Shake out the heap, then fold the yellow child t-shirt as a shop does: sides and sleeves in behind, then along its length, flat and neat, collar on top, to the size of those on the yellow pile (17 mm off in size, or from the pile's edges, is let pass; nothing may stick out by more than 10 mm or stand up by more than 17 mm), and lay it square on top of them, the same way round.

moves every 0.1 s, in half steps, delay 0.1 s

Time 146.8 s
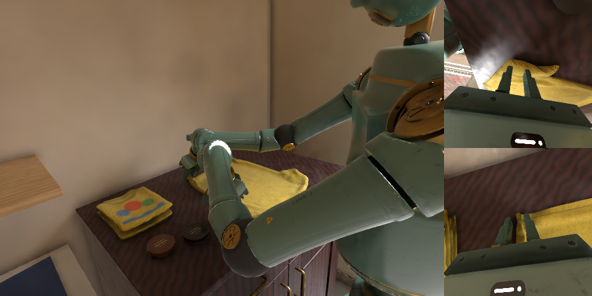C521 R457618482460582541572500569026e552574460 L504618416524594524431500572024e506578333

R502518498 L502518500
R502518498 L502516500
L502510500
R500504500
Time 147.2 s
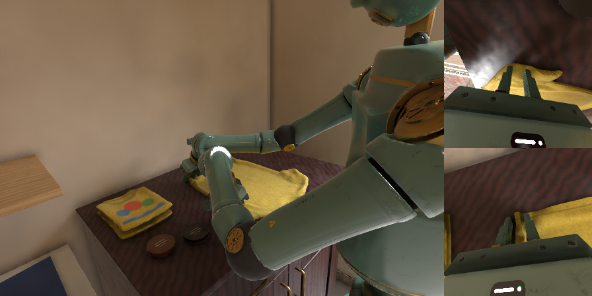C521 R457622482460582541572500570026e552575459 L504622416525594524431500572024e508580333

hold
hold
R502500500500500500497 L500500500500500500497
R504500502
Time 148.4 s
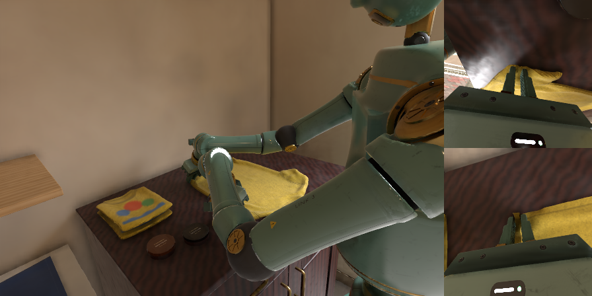C521 R458622483460582541572500570014e553576460 L504623416524594524431500572012e508580333

L500498500500500500497
R500500500500500500497
L502500498500500500497
R500500498500500500497
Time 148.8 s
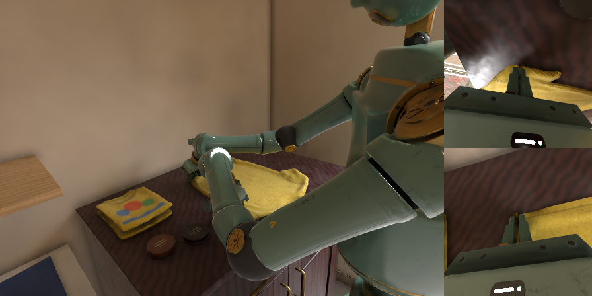C521 R458622483460582542572500570007e553576460 L504622416524594524431500572003e508580333

L500500500
L500498500500500500506
L500498500500500500490
R502494502496500504500 L502484500500500502500
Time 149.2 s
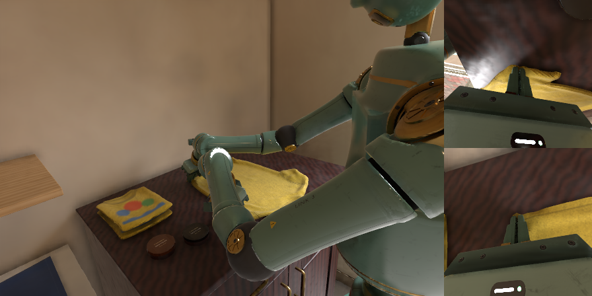C521 R458622483460582542572500570003e553576460 L504623416525594524431500572002e508580333

R506484504494500506500 L504464502500500504500
R508476508492500508500 L508452506500498504500
R508474506492500508500 L514452512498498504500
R508476508492500508500 L518456516
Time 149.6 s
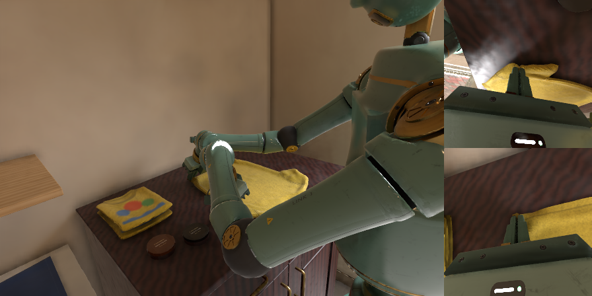C521 R459620483458582539572504570003e555577462 L505618417523594524430498572002e506578333

R510478510492500508500 L522458519500500504500
R512480514492500508500 L527462523
R514482512492500508500 L533466527500500504500
R516484514492500508500 L535472531500500504500e505490534
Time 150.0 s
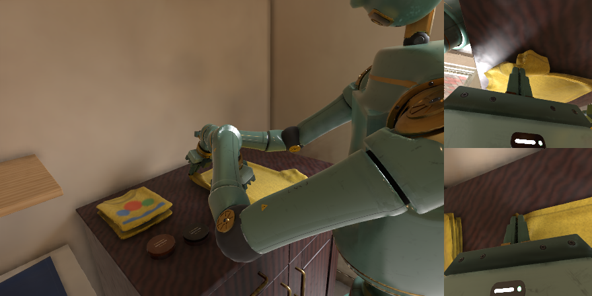C521 R461615485452581534571513569003e559579466 L509608421520595524430496571002e504573337

R518486516492500508500 L535478533500498504500
R518490518492500508500 L537484535500498504500
R518492518492500508500 L539486535500500506500
R518496516492500508500 L541492535502500506500
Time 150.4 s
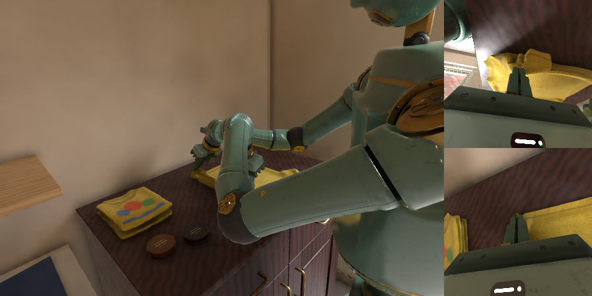C521 R464612489448580529570521568003e565581470 L517603428517596524429495571002e505571345

R518498518492500508500 L539498535502498504500
R518502516492500508500 L539506535500498504500
R518504516492500508500 L537512533
R518508514492500508500 L537518531500500504500
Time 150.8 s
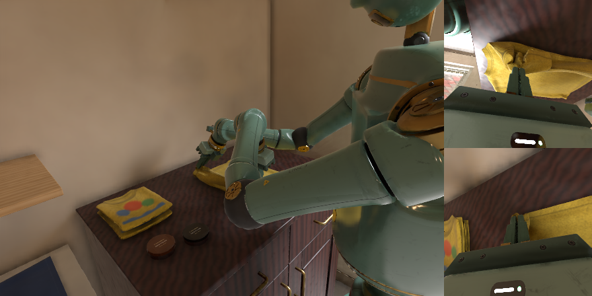C521 R468612492443578525569529567003e571583474 L525603435513596524429492570002e508570353

R516510514492500508500 L533522529502500506500
R514512512492500508500 L531524527e531516523
R512512512492500508500 L527528521500498504500e530518519
R508510508 L516522514500498504500
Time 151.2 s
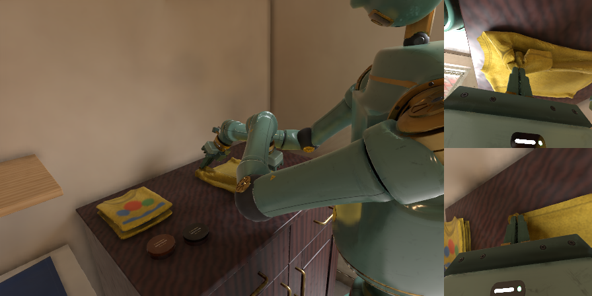C521 R471614495438576521567537565003e577584476 L531608442510596524429490570002e514571359

hold
L502500500
hold
hold
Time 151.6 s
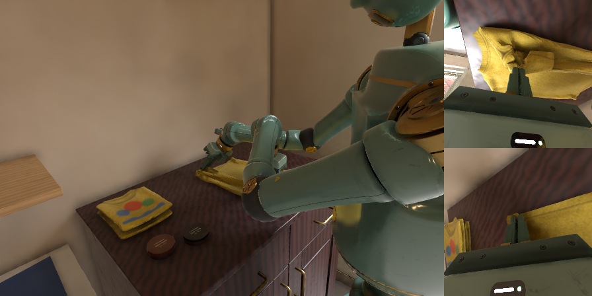C521 R472616496437575519566539564003e578585477 L533610444508597524429488569002e517573360

hold
R500500498496500504500 L492500490
R500502496494500506500 L484500482
R500504496494500506500 L479502478
